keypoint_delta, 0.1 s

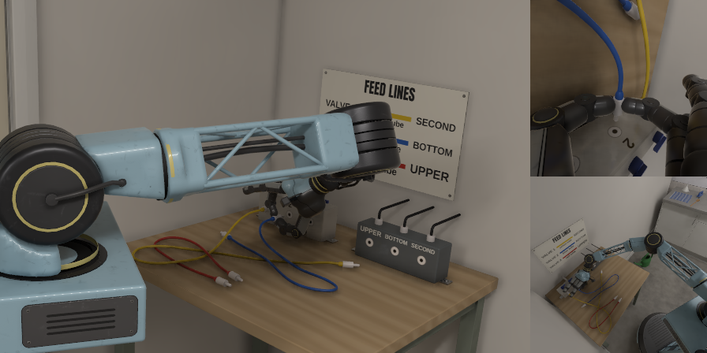R 62 585 1690, -53 69 49, -53 -72 45, 6, tips 0 -16 157, 30 95 176, 0 13 159, -30 108 170. Base. Camera 629, 2 27 96, 100 -6 0

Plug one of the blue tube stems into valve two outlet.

R507500507496495503503504497t500518490m500473481r500501499 B500500500
